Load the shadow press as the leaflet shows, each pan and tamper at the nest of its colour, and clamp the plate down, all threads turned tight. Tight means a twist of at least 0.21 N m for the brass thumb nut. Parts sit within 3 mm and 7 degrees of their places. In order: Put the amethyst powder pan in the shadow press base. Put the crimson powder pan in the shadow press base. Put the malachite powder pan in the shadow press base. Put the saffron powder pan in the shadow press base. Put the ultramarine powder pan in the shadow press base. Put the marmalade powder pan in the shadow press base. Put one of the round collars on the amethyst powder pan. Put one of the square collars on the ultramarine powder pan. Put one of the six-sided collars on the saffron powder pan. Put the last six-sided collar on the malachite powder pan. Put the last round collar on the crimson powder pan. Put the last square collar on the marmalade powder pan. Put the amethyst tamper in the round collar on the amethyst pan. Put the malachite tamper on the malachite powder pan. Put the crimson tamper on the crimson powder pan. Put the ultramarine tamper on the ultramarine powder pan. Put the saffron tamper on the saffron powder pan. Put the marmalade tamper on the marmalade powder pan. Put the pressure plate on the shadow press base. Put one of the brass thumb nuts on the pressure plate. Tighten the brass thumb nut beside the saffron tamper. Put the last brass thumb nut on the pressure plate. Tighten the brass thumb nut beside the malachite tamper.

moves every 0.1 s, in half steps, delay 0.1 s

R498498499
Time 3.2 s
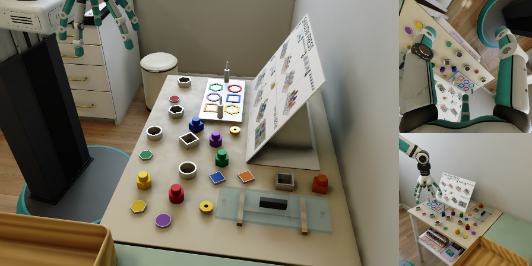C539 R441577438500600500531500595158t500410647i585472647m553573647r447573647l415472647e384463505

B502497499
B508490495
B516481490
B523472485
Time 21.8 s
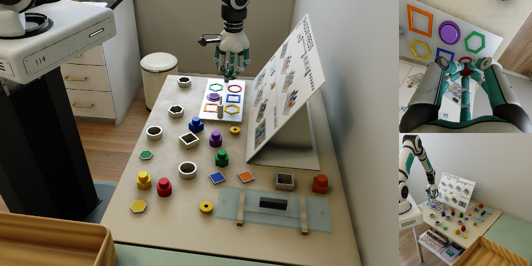C539 R526639503499600499568501573021t500482644i518494646m511515645r488515644l481493645e460503476

R504534500
R498520499
hold
hold
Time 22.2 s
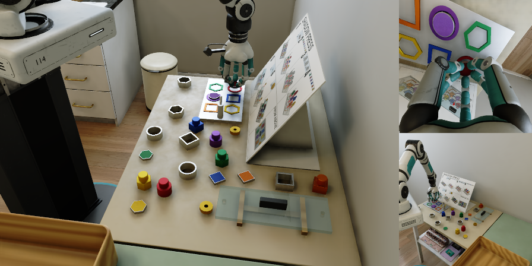C539 R528647503500600500568500573021t500482644i519494646m511515645r489515645l481493645e464510477

hold
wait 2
R497504501
R499510502
R499512502
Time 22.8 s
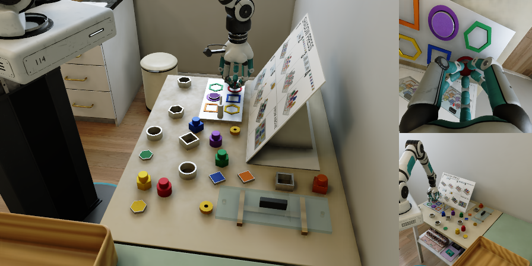C539 R528648503500600500568500573021t500482644i519494646m511515645r489515645l481493646e464511478

R499508502
R497506501
R496506498
hold
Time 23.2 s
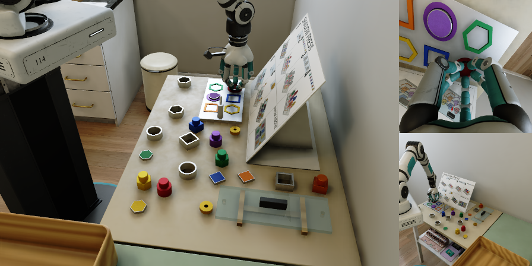C539 R529650504500600500568500573021t500482644i519494646m511515645r488515645l481493646e465512478

hold
R496502498t500509495i482506489m490486490r510487491l518506489
R496498500t500500498i493503495m496495495r503496496l507503495
Rt500490502i506498500m504506501r496506501l494499500
R498496499t500487502i511497501m507510501r493510502l489497501
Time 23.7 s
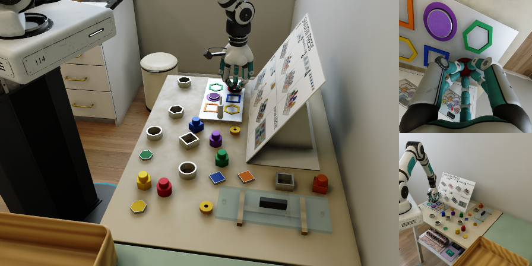C539 R528650504500600500568500573022t500481644i519493645m511515645r488515644l481493645e464512478

R498494499t500487503i513496502m508512503r492512503l487496502
R498490499i509497502m506508502r495507502l491497502
R496478498t500498501m502503501l497499501
R493462496
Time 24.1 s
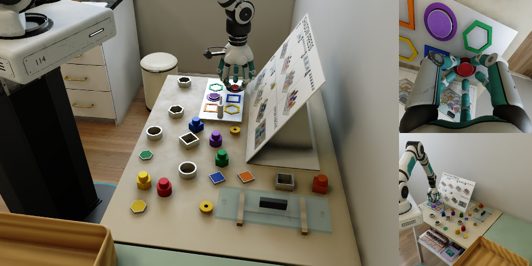C539 R528649504500600500568500573047t500468647i530490647m519526647r481526647l469490647e464510478

R483450484i500501500
R472446467
R458454448500502500500
R443468433i499500500
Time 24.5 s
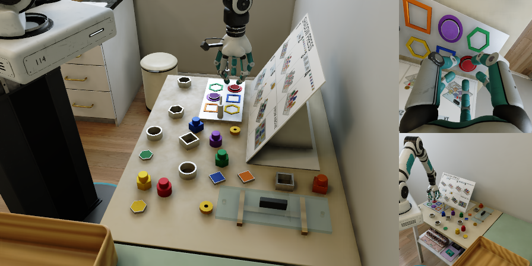C539 R524638499501600500568500573047t500468647i531491647m519526647r481526647l470490647e458499473

R436480425499502502500
R434488421499504502500
R432494420
R430496419500502500500
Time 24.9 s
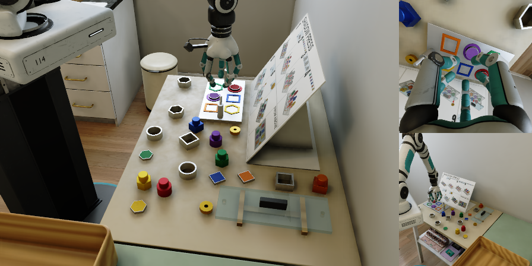C539 R512635484500600500570500572047t500468647i530490647m519526647r481526647l470490647e453490466

R431496417500504500500
R433498418
R432498420499504502500
R430498419
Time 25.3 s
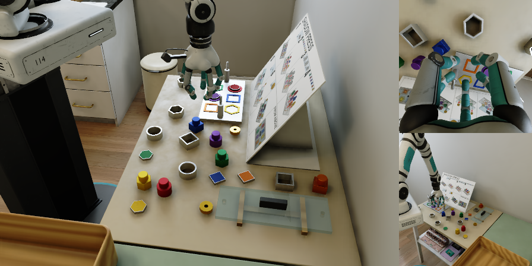C539 R495635464500600500571500570047t500468647i530490647m519526647r481526647l470490647e446482455

R432498420500502500500
R432498420498504499500
R431498417497504501500
R433500418499502502500
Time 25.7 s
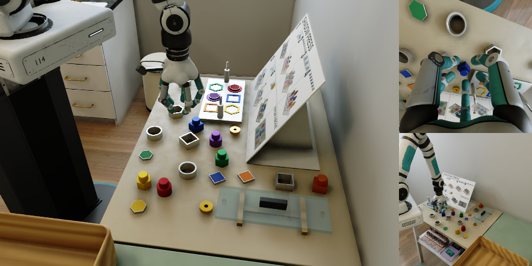C539 R480635446500600500574500568047t500468647i530490647m519526647r481526647l470490647e441477445

R432502420499502502500
R434508421
R440516429498502499500
R451522444500504500500
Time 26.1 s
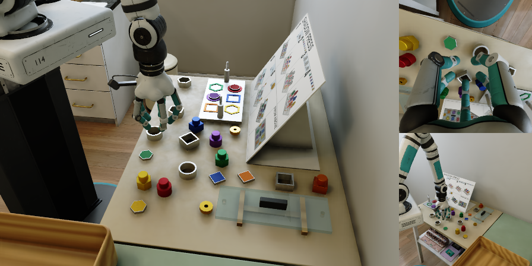C539 R466636428500600500574500567047t500468647i530490647m519526647r481526647l470490647e437476434

R469526465
R484526483
R495516493
hold
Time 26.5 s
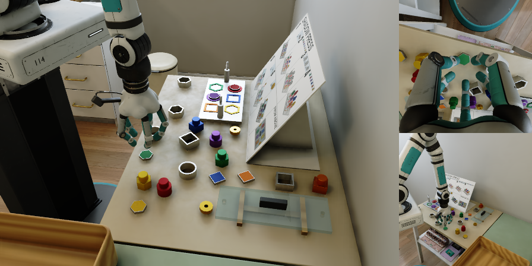C539 R460642421500600501575500566047t500468647i530490647m519526647r481526647l470490647e441480428

hold
hold
R496516498
R497534496498500499500
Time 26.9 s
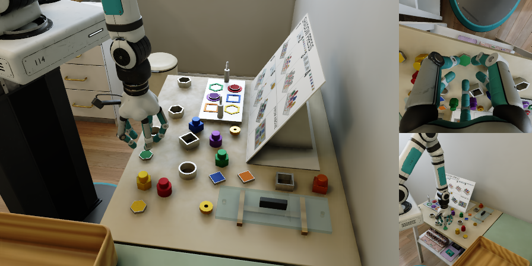C539 R460642421500600500575500566047t500468647i530490647m519526647r481526647l470490647e442481428

R498536495
R499532497
R496528498
R496524498
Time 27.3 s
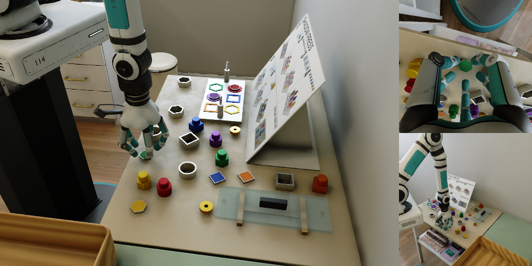C539 R460651421500600500575500566047t500468647i530490647m519526647r481526647l470490647e449487425

R498516499
R500510500
R497506501
hold
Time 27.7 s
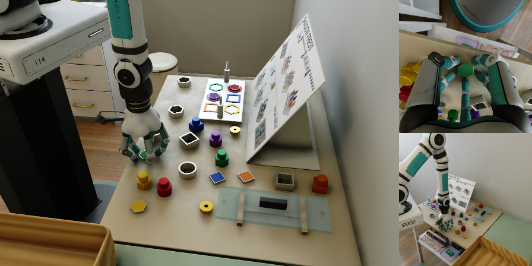C539 R460654421500600500575500566047t500468647i530490647m519526647r481526647l470490647e451490424

hold
Rt500505500i496501500m498497500r502497500l504501500
Rt500508500i493502500m496494500r504494500l507502500
Rt500511500i490503500m494491500r506492500l510503500
Rt500506500i494502500m495493500r506491500l506502500
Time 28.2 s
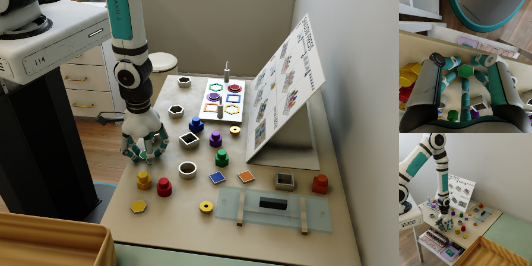C539 R460654421500600500575500566039t500474647i526492647m516523647r483523647l474491647e451490424

Rt500504500i494502500r503495500l506502500
Rt500505497i494502497m496495497r504495497l506502497
R496502498500500500500t500512494i485505492m490488492r509488492l515505492
Rt500518490i477508486m485481486r515481486l522508486
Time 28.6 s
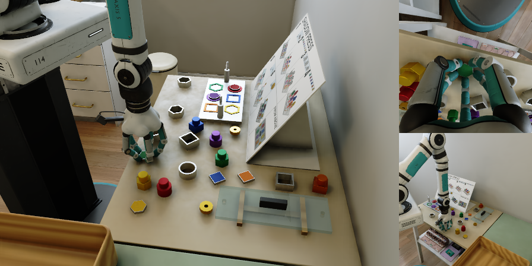C539 R460654421500600500575500566033t500476648i523492648m515520648r485520648l477492648e451490424

R498496499t500519490i476508485m484479485r516480485l524508485
R497484501l523508486
R498474504t500511494i481507488m487484488r513485489l519507489
R502464508t500511493i480508487m486483487r514484487l519508487
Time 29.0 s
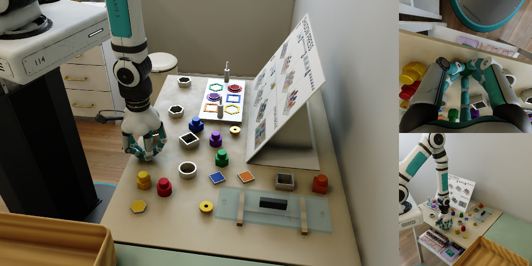C539 R460652421500600500575500566023t500484644i518492645m514516646r486516645l481492645e449487425

R512458520500498500500r514483487l520508487
R520458538500496500500
R532464558
R543476573500496500500
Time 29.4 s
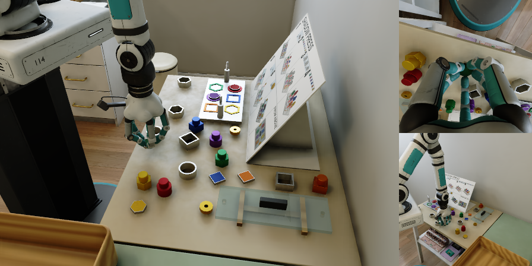C539 R463644425500600500574500567023t500484644i518492645m514516646r486516646l481492645e444482431

R550486584500494500500
R551492591503494499500
R553496592503494499500
R554498593503494499500
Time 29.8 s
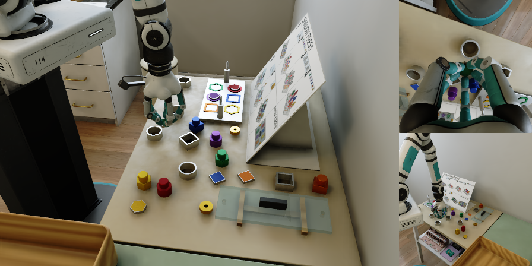C539 R476640446500600499572500570023t500484644i518492645m514516646r486516646l481492645e446481449

R554498593501494498500
R554498593500494500500
R554498593502494501500
R554500593503494499500
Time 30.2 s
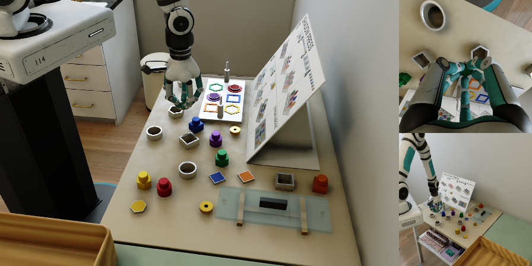C539 R487640465500600499569501573023t500484644i518492646m514516646r486516646l481492645e448484458

R554500593503494499500
R553500592503494499500
R554500590501496498500
R552502589501496498500
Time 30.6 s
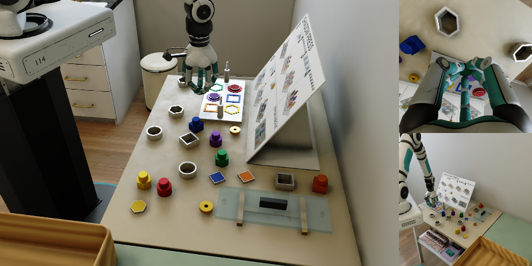C539 R501641488500600499565501576023t500484644i518492646m514516646r486516646l481492645e452491472

R546508579501496498500
R537516566501496498500
R525520543
R509524516
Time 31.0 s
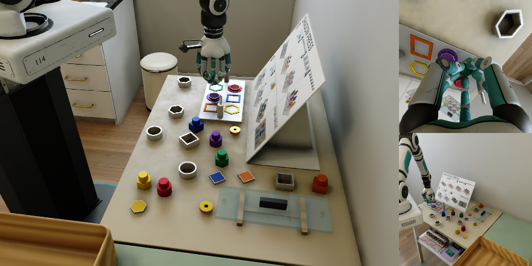C539 R511644505500600499563501578023t500484644i518492646m514516646r486516646l481492645e456500479

R501520503
hold
hold
hold
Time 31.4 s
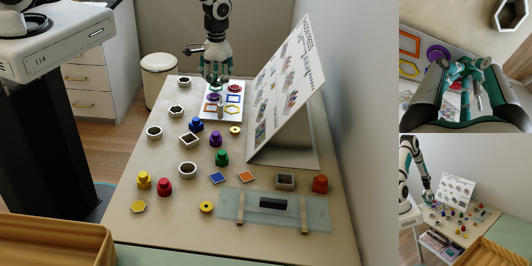C539 R512647506501600499563500578023t500484644i518492646m514516646r486516646l481492645e457502480

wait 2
R500504500
R500510500
R498510499
R498508499
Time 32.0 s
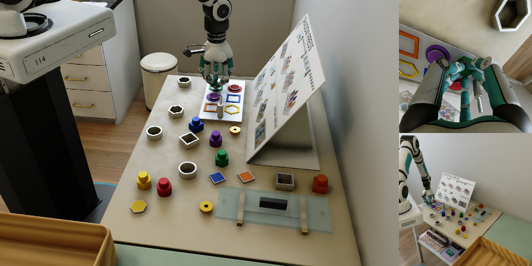C539 R512649506500600499563500578023t500484644i518492646m514516646r486516646l481492645e458503480

R498506499
R498506499
hold
R498504499
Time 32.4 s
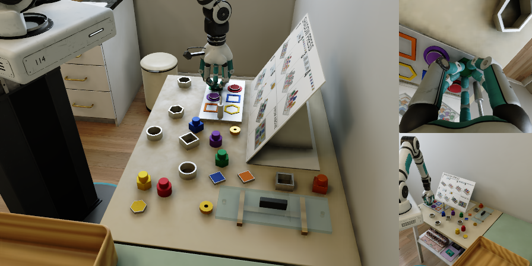C539 R512650506501600500563500578023t500483644i518492645m514516646r486516646l481492645e459504481

hold
R498504499500500500500
hold
hold
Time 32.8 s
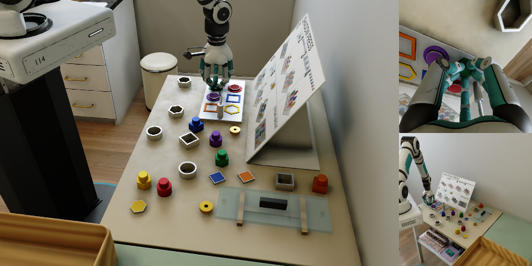C539 R512650506500600500563500578023t500483644i518492645m514516646r486516645l481492645e459504481

R498500499
R498498499t500506496i487506492m490489492r510489492l513506492
Rt500494500i501502498m498500498r502500498l499502498
R498496499t500486502i511498501m504508501r496508501l490498501
R496494498t500484503i513498501m505510501r495510501l488498501
R496490498t500489502i512497502m506510502r494510502l488497502
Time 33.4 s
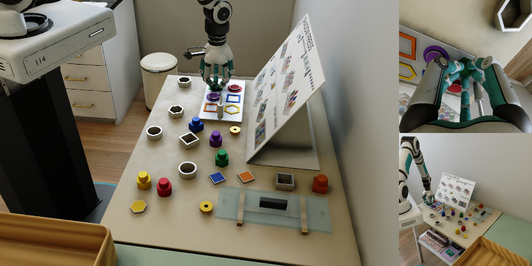C539 R512650506500600500563500578032t500475645i522492645m514519645r486519645l478492645e459504480

R496478498500502500500t500496501i505499501m503505501r497505501l494499501
R495464493500504500500r499501500l498500500
R486454467500512500500
R475452441500522500500l501500500
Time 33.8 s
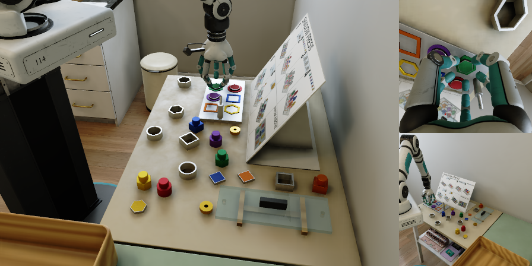C539 R511644505500600500565500576048t500468647i530490647m519526647r481526647l469490646e456498478

R468464421500530500500
R464478410500534500500
R463486409500536500500
R464490415500538500500
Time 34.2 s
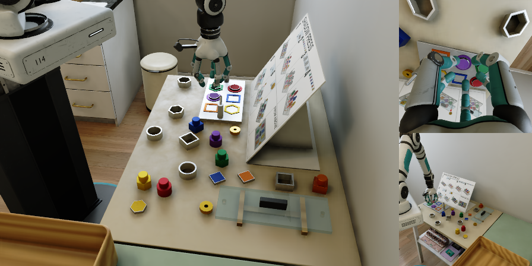C539 R504638487501600500581499559047t500468647i530490647m519526647r481526646l470490646e451488467

R467494418499536502500
R466496420499536502500
R467494423500536500500
R468494424498536499500
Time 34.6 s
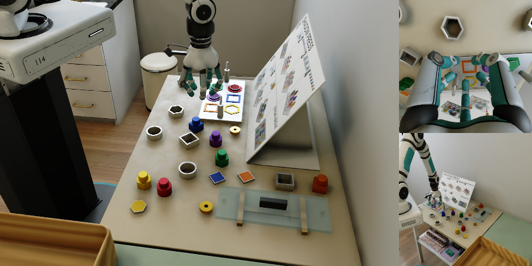C539 R498637471500600500593500537047t500468647i530490647m519526647r481526646l470490646e449485460

R471494428498536499500
R470496429499536502500
R470496429499536502500
R470496429500536500500
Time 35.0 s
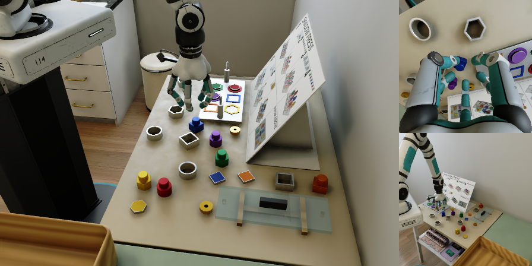C539 R491636452500600500600500506047t500468647i530490647m519526647r481526646l470490646e446481449

R472494430498536499500
R472494430498536499500
R472496430500536500500
R470496429500536500500
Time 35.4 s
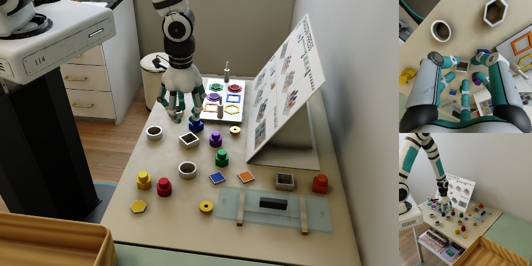C539 R485635437500600500597500478047t500468647i530490647m519526647r481526646l470490646e443479440

R470496429499536502500
R470496429499536502500
R468494428498536499500
R469494427498536499500
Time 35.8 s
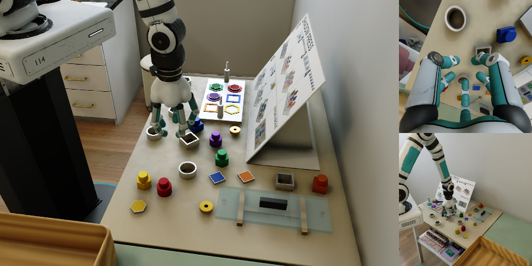C539 R479635421500600501587500451047t500468647i530490647m519526647r481526646l470490646e439478431

R468496424499536502500
R468496421499536502500
R467496418498536499500
R466496416498536499500
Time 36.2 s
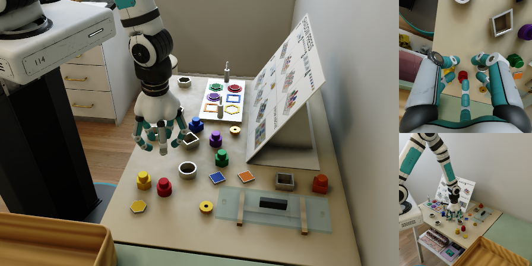C539 R473634406500600501573501431047t500468647i530490647m519526647r481526646l470490646e436478424

R462500411500536500500
R461508408499534502500
R466518416497530501500
R473528433498524499500
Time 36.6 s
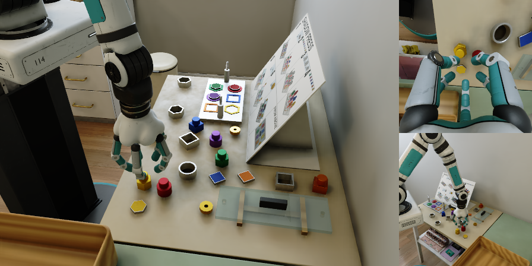C539 R464635384500600501549500413047t500468647i530490647m519526647r481526646l470490646e431481410

R483532459500516500500
R492528482499510502500
R496516495
hold
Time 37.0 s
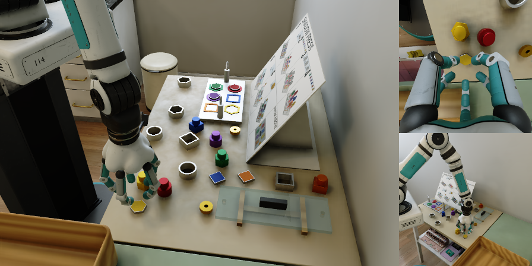C539 R461641376500600501539501408047t500468647i530490647m519526647r481526646l470490646e433485404

hold
R499516502498500499500
R499534502
R500538500
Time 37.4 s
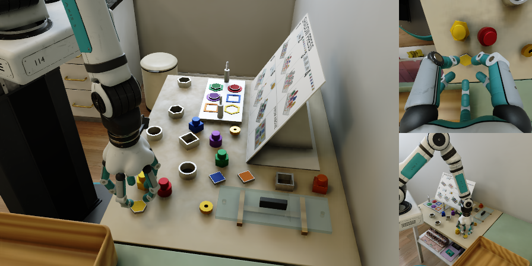C539 R461643376500600500538500408047t500468647i530490647m519526647r481526646l470490646e434487404

R497532501
R497528501
R497524501
R497518501
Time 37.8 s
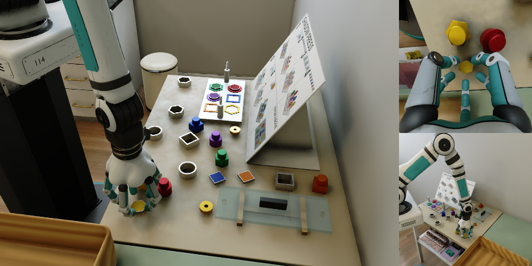C539 R461651376500600500538500408047t500468647i530490647m519526647r481526646l470490646e438492400

R498510499
R498504499
hold
hold
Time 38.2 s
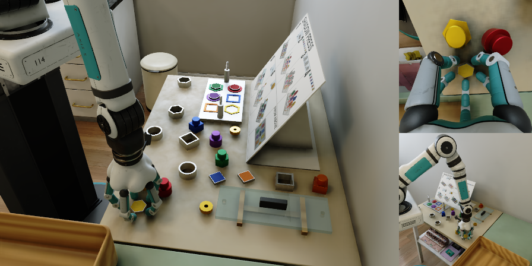C539 R461654376500600500538500408047t500468647i530490647m518526647r481526646l470490646e439495398

Rt500504500i497501500m498497500r502498500l503501500
Rt500507500i493502500m496494500r504495500l506502500
Rt500510500i490503500m494491500r506492500l509503500
Rt500508500i490503500m494491500r506491500l510503500
R497500501500502500500t500507497i491503496m494492496r505492496l509503496
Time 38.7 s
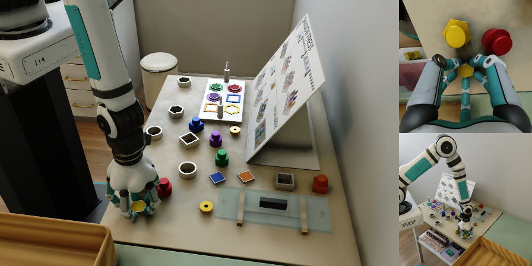C539 R461654376500600500538500408034t500476647i524492647m515520647r485521647l476492647e439495398

Rt500512493i484505490m490486490r510486490l516505490
Rt500517490i478507485m486481485r514481485l522508485
Rt500513493i482506490m488484489r511484490l518507490
R499496502t500509496i490504495m492490494r504490495l510506495
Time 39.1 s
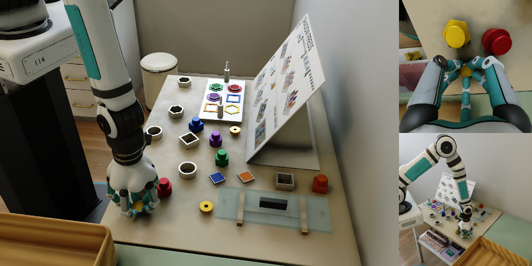C539 R461654376500600499538499407023t500482644i518494644m512516644r489518644l480491645e439494399

R499490502t500504498i491503495r505490495l511506494
R499476502t500505497i490504494m493491494r506489494l512506493
R500460504t500506497i489504494m492490493r507488493l513507493
R508452515501498498500t500507496i488504493m491489492r508487492l514507492
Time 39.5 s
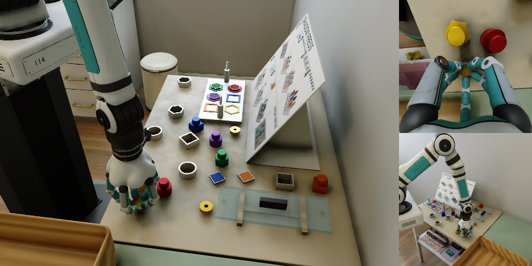C539 R461650376500600500538500407023t500482644i518494644m512515644r488518645l480491645e438492400

R517450532t500508496i487505492m490488492l516507491
R529452547500498500500t500509495i486505491m490487491r509486491l517508490
R540458565500496500500i484506491m489487490r510485490
R550466577500496500500t500510494i483506490m488486489r511484489l519509489
